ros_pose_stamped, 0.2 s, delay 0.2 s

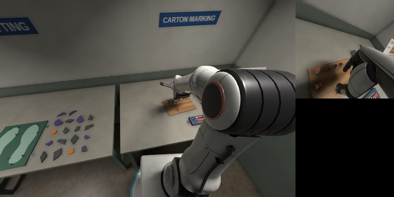R 569 -114 101, -3 -4 -100, 80 -60 0, 27, tips 21 33 177, 22 100 178, 9 62 105, -14 57 94, -30 55 84. Base. Camera 20 153 729, 67 -3 -74, -5 -100 0
pose: {position: {x: 0.5687, y: -0.1137, z: 0.1006}, orientation: {x: 0.895, y: 0.446, z: -0.020, w: 0.011}}
gripper: {position: 0.0269}
thumb: {thumb_x: 0.0213, thumb_y: 0.0328, thumb_z: 0.1766}
index: {index_x: 0.0217, index_y: 0.1001, index_z: 0.1784}
middle: {middle_x: 0.0092, middle_y: 0.0618, middle_z: 0.1052}
ring: {ring_x: -0.0141, ring_y: 0.0573, ring_z: 0.0936}
little: {little_x: -0.0304, little_y: 0.0554, little_z: 0.0844}
base: {forward: 0.0000, left: 0.0000, turn_left: 0.000}

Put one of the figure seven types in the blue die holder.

pose: {position: {x: 0.5857, y: -0.0879, z: 0.0970}, orientation: {x: 0.817, y: 0.577, z: -0.007, w: 0.009}}
gripper: {position: 0.0270}
thumb: {thumb_x: 0.0212, thumb_y: 0.0331, thumb_z: 0.1767}
index: {index_x: 0.0210, index_y: 0.1006, index_z: 0.1783}
middle: {middle_x: 0.0092, middle_y: 0.0610, middle_z: 0.1042}
ring: {ring_x: -0.0144, ring_y: 0.0574, ring_z: 0.0929}
little: {little_x: -0.0299, little_y: 0.0561, little_z: 0.0838}
